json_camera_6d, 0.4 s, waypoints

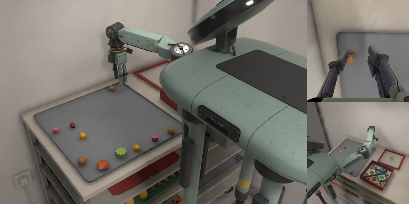R -170 -122 1609, 2 83 55, 64 41 -64, 47. Base. Camera 868, -1 -83 -55
{"arm": {"position": [-0.170, -0.122, 1.609], "rotation": [0.766, -0.365, 0.530, 0.643, 0.414, -0.644], "gripper": 0.047}, "base": [0.000, 0.000, 0.000]}

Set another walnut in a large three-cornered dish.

{"arm": {"position": [-0.215, -0.109, 1.619], "rotation": [0.840, -0.310, 0.446, 0.543, 0.464, -0.700], "gripper": 0.047}, "base": [0.000, 0.000, 0.000]}
